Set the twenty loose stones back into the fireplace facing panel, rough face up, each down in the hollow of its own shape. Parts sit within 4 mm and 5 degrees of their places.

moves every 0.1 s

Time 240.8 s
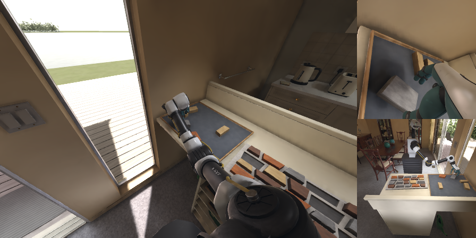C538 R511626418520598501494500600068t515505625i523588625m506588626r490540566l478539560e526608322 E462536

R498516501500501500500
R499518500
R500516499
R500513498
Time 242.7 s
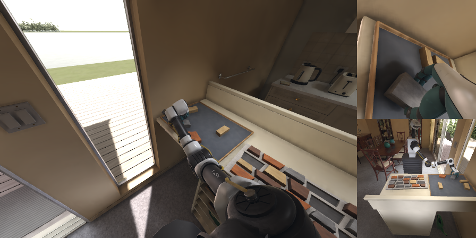C538 R511635418520598500495501600051t516514625i523580625m506580625r490540562l479539557e526610320 E462536

R500472499t503543486i498476495m500476493
R500469498501498500500t503540488i499479496m500478493r500500497l500500498
R500474496500495499500t502535491i499482497m500481495l500500498
R501481494500489500500t501530493i499484498m499484496r500501497l500500498
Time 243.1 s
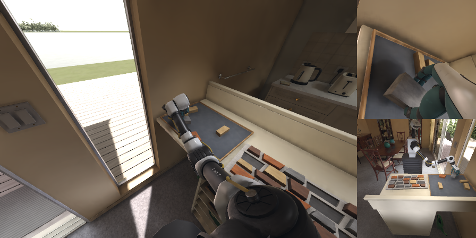C538 R511626418521598502491500600051t516513625i524579625m507579626r490540559l479539554e527608322 E462536

R502486492500481500500t501527494i498486498m499485496l500501498
R505491488500474500500t501525495i498487498m499486496r500501498l500501498
R507494485500469500500t501524496m500487497
R508496483500466500500t501526495i499486498m500486496r499501499l500501499
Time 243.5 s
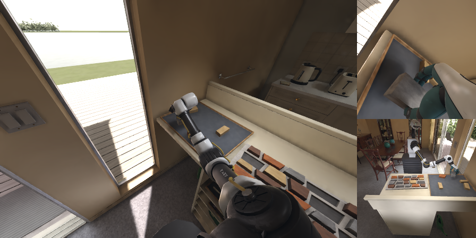C538 R513624414519598509456500590052t515512625i523579625m506579626r490541557l479540552e539610321 E462536

R509497481500464500500t501530494i499485498m500484496
R509497480500464501500t502534492i499483497m499483495r499501499l500501499
R510497479500464501500t502537491i499482497m499481495r500501499
R511497479500465501500t502537490
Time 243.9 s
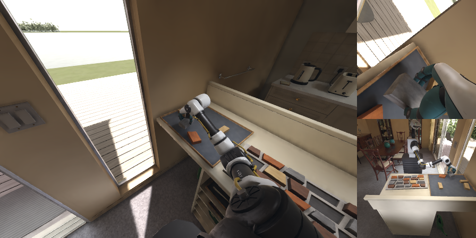C538 R516624407512598517419500558052t515513625i524579625m506579626r490542556l478542551e560606319 E462536

R512497479500465501500
R512496478499465501500r500501500
R514496477499465500500t502535491
R515497475500465500500
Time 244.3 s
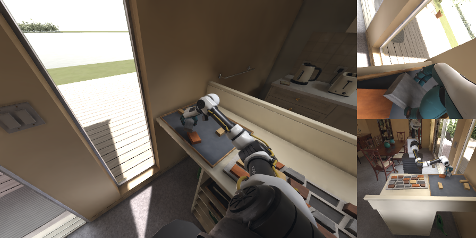C538 R521624399504598521401501514052t516513624i524579625m506579626r490543556l478542551e576595318 E462536

R516497475500464501500t502532492i498483497m500483495
R516497474499464501500t502531493i498484497m500484495
R517496473499465501500t501530494i498485498
R518497472500465500500t501529494m499485496
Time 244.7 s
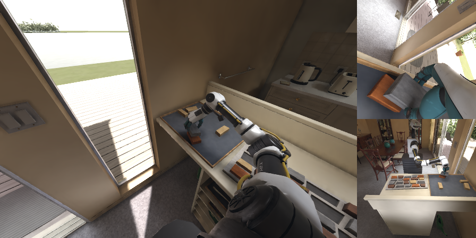C538 R526624389493598520406500466052t516512624i523579625m507579626r490543556l478542551e583586318 E462536

R519497471500465500500
R519497472499466500500
R518497474499470500500
R514497479499476500500t501531494m500484496
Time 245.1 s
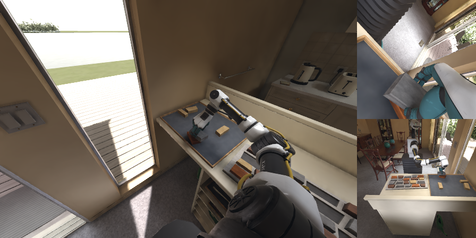C538 R533624379485598515429500429052t516512624i523579626m506579626r490543556l478542551e584583318 E462536

R510497484500484500500
R505497490500491500500
Rt502532493i499484497
hold
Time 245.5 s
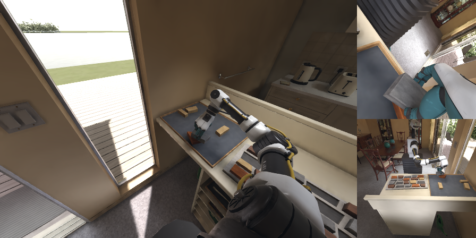C538 R535624376483598513438500421052t516512625i523579626m506579626r490543556l478542551e585582318 E462536

hold
Rt502534492m499483495 B498499499
B492496495
B484492489
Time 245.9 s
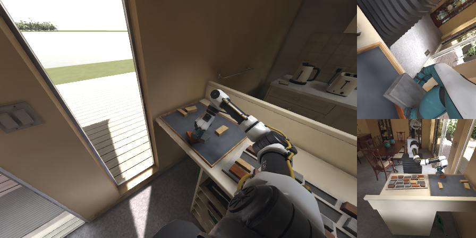C538 R536624375483598513438500421052t516512625i524579626m506579626r490543556l478542551e586582318 E462536

R503497497500500500500 B475487483
B467483478
B461481475
B458480473
